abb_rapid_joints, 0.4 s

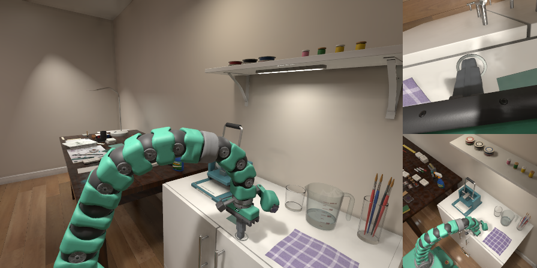R joints 17 8 5 19 -9 26 -19, 515 -206 12, 3 0 -100, 1 100 0, 0. Torso joints 22. Camera 26 -599 498, 60 77 -21, 79 -61 2
MoveAbsJ [17.4,7.6,4.9,19.4,-8.7,26.0,-18.9], vmax, fine, tool0;
g_MoveTo 0.0;
Set_torso [21.5];

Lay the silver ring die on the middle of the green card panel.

MoveAbsJ [18.0,7.2,4.9,20.0,-9.3,26.0,-19.1], vmax, fine, tool0;
